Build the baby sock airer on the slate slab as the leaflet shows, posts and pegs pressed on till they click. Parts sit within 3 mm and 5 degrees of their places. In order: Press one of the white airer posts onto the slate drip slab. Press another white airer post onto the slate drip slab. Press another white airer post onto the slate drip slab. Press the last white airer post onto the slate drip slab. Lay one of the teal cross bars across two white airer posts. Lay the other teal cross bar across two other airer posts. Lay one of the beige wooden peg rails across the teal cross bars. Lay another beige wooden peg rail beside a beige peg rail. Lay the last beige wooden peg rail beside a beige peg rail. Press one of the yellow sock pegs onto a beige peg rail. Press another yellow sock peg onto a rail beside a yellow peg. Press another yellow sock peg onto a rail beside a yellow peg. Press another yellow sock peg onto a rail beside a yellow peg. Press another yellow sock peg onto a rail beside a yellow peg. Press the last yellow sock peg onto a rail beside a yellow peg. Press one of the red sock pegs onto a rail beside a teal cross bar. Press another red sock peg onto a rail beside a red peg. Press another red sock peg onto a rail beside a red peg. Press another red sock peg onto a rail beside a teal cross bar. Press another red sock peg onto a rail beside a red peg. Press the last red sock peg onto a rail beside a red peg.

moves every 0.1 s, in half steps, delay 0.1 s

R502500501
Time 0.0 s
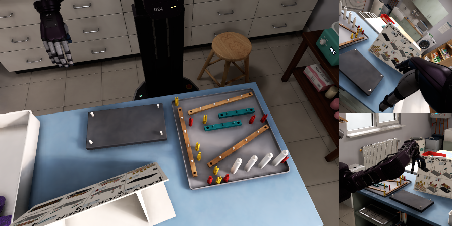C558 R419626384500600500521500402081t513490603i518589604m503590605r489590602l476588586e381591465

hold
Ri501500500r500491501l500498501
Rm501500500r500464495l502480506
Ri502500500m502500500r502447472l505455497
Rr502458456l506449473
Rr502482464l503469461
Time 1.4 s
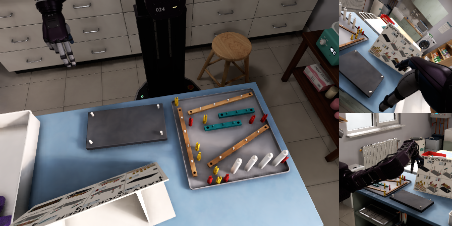C558 R424626382501600500521500402081t513489603i520589604m505590605r492533556l482533550e390590461

B536549494
B538552494
B539553493
B539551493
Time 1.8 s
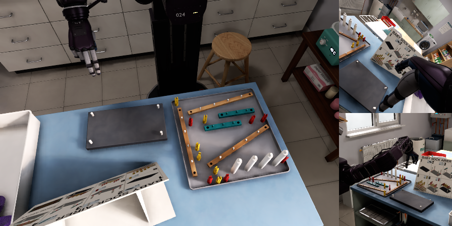C558 R446626373500600500519500402081t513489603i520589604m505590605r492533556l482533550e412591453

B535546494
R500500500 B529539495
B522530496
B514519497
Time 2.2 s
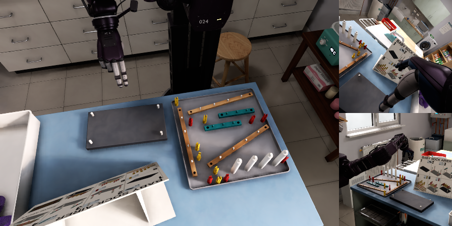C558 R464626363500600500517500401081t513489603i520589604m505590605r492533556l482533550e430591445

hold
hold
hold
hold
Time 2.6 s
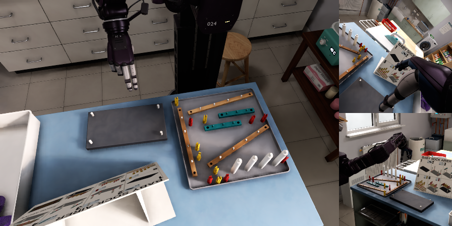C558 R467626362500600500517500401081t513489603i520589604m505590605r492533556l482533550e432591444

hold
hold
hold
hold
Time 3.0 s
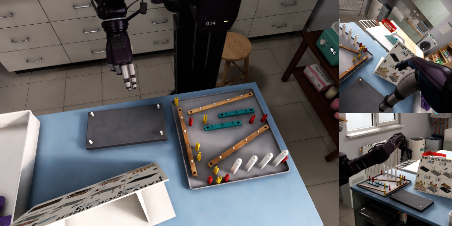C558 R467626362500600500517500401081t513489603i520589604m505590605r492533556l482533550e432591444

R502498501
R504488502e500490500
R504470500e500474500
R502452501e500460500
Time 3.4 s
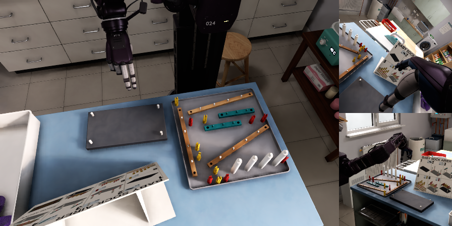C558 R467624362500600500517500401081t513489603i520589604m505590605r492533556l482533550e432589444

R502444501e500452500
R502444501e500450500
R503448499e500452500
R503458499e498458499
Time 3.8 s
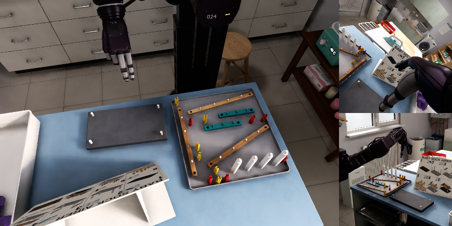C558 R467614362500600500517500401081t513489603i520589604m505590605r492533556l482533550e433579444

R503474499e496470500
hold
hold
hold
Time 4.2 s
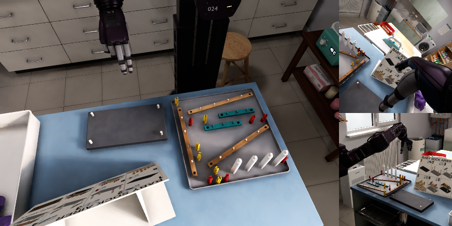C558 R467610362500600500517500401081t513489603i520589604m505590605r492533556l482533550e432575444

hold
R504498502
R504496502
R502488501e498490499
R502472501e498476499
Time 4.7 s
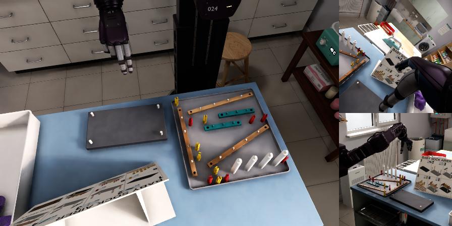C558 R467609362500600500517500401081t513489603i520589604m505590605r492533556l482533550e432574444

R502456501e498460499
R504444502e500450500
R504436500e502446501
R503444499e500450500
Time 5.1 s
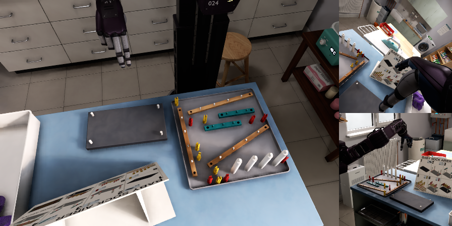C558 R467601362500600500517500401081t513489603i520589604m505590605r492533556l482533550e433565444

R503450499e500454500
R502456501e497458501
R502456501e497458501
R504462502e496460500
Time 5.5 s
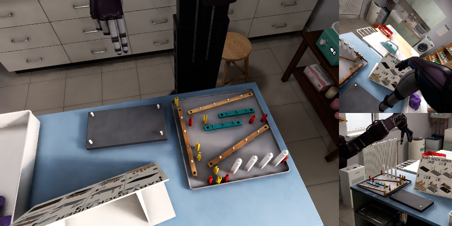C558 R467591362500600500517500401081t513489603i520589604m505590605r492533556l482533550e433556444

R504476502e496472500
hold
hold
hold
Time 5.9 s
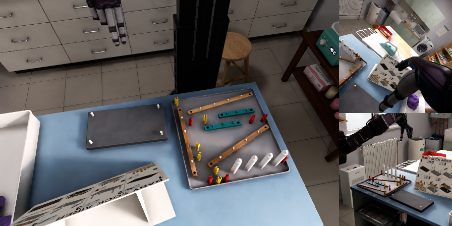C558 R467587362500600500517500401081t513489603i520589604m505590605r492533556l482533550e432552444

R503498499
hold
hold
Re491518494
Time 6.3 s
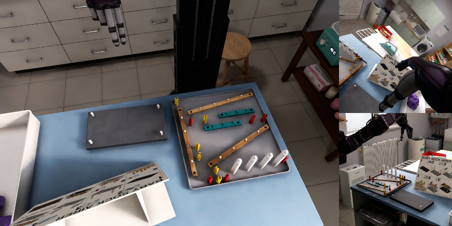C558 R467587362500600500517500401081t513489603i520589604m505590605r492533556l482533550e432552444

Re486532488
R499504502t500508501i500490501m500492500
R491520505t500512501i500485501m500488500
R483542510t500513501i500487500m500488500
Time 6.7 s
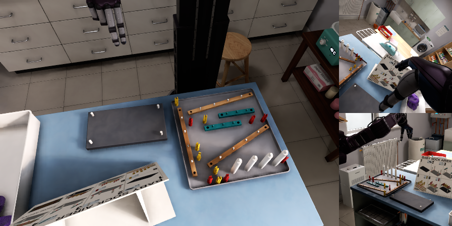C558 R466588362500600500517500401077t513494604i520582605m505585605r492533556l482533550e430558443

R477568514t500512500i500489500m500488500
R478590511500502500500t500512500i500488500m500488500e472578515
R492610503t500512500i500489500m500488500e482562508
R514618493499502502500t500510500i500495500m500493500e490548494
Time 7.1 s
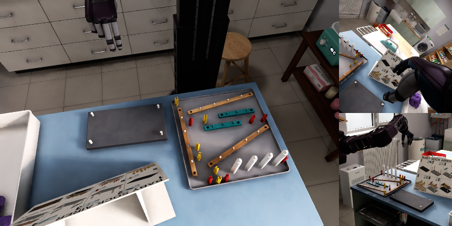C558 R462602364501600500516500401045t513510605i520566605m505569605r492533556l482533550e425571445

R540614482t500503500i500497500m500495500
R560606468t500503500m500496500
R575596459t500505499i500495499m500496499
R584586452498502499500t500501500i500499500m500499500e537666409
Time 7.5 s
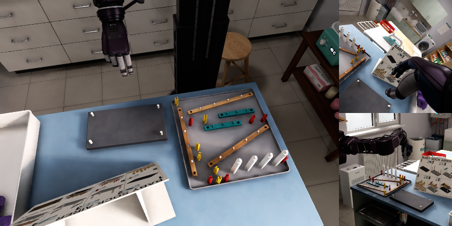C558 R469623360500600499516499401033t513516605i520561605m505562605r492533556l482533550e425591434

R594572450e555628408
R601562448t500499500e560578410
R605556448i500501500e563550413
R606554446497502501500e564530416
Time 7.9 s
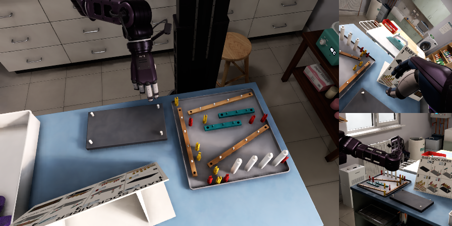C558 R487637350500600499515499401031t513518604i520560605m505561605r492533556l482533550e436610417

R604550445e569524420
R602546445e577530428
R604544445e588536432
R607544444e595534437
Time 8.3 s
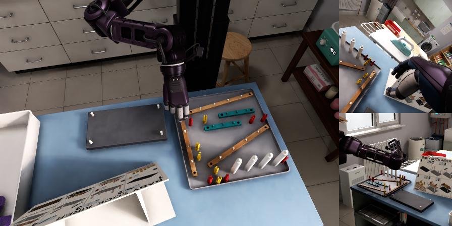C558 R507647339500600498514498401031t513518604i520561605m505561605r492533556l482533550e452616401

R607542444498502499500e594512439
R605542443e591490440
R605542443e598488445
R601544444498502499500e604502458
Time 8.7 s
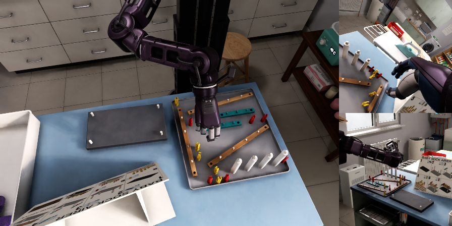C558 R527655328500600498514498401031t513518604i520561605m505561605r492533556l482533550e470617390

R597546447e610512469
R583546454498502499500
R559542468
R534538481
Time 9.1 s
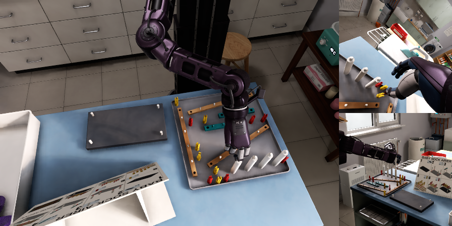C558 R545663318500600498513498401031t513518604i520561605m505561605r492533556l482533550e490619385

R511538494
R503532499
R497520501
hold
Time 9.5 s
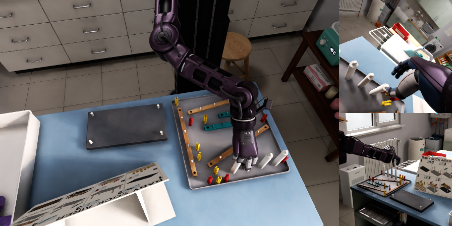C558 R548670316500600497513497401031t513518604i520561605m505561605r492533556l482533550e493621386

hold
hold
R501500503
hold
R503500503
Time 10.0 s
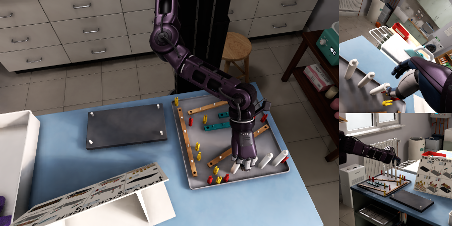C558 R547671316500600497513497401031t513518604i520561605m505561605r492533556l482533550e493621386

hold
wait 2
R498528506t500504500i500495500m500495500
R495556507498502499500
R497564507t500504500i500495500m500495500
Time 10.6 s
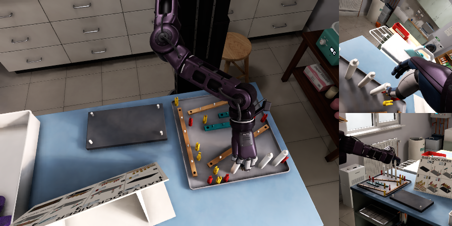C558 R547674317500600497513497401027t513520604i520559605m505559605r492533556l482533550e494624387

R500546504t500504500i500495500m500495500
R501524503i500495500m500495500
Rt500504500i500495500m500495500
Rt500504500i500495500m500495500
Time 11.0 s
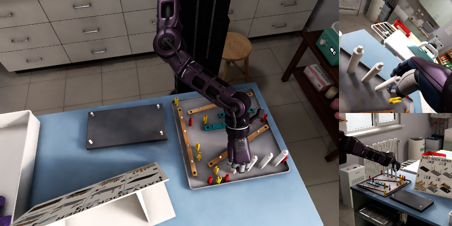C558 R547682317500600497512497401016t513524604i520552605m505552605r492533556l482533550e495626388

Rt500504500i500495500m500495500
Rt500501499i500499499m500499499
Rt500507498i499498499m500498498r500501499l500500499
Rt501512496i499496498m500496497r500500497l500500498
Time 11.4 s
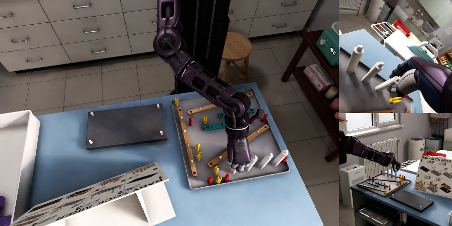C558 R547682317501600497512497401013t513524605i520550605m505550606r492533556l482533550e495626388

R503488503t501513496i499495498m500495497
R503470503t501511497i499494498m500494498l501500498
R499448502r500500498l501500498
R495430502r500500498
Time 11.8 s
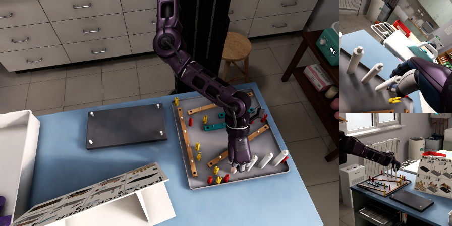C558 R547679317501600496512496401011t513526604i520550605m506550605r492533553l483533548e494625388

R475426507r500500498l500500498
R447430513
R414444521t501511497r500500498l500500498
R391460525
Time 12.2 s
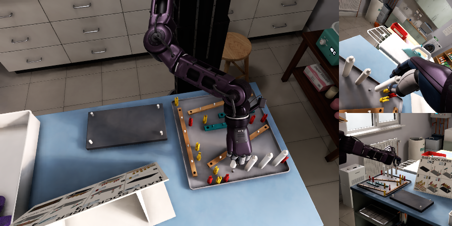C558 R540666318501600496512496401011t513526604i520550605m506550605r492533551l482533546e482621387

R378474528
R377484527r500501498l500501499e390480542
R377488527
R377494527
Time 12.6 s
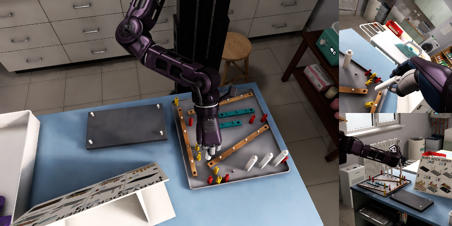C558 R517661323501600496512496401011t513526604i520550605m506550605r492534549l482533544e461617395

R376498529
R374500529
R377502527
R375504527
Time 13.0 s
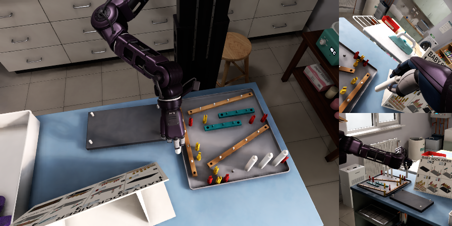C558 R493661328501600496512496401011t513526604i520550605m506550605r492534548l482534544e445613407

R378506528
R378508528
R377510527
R375512527
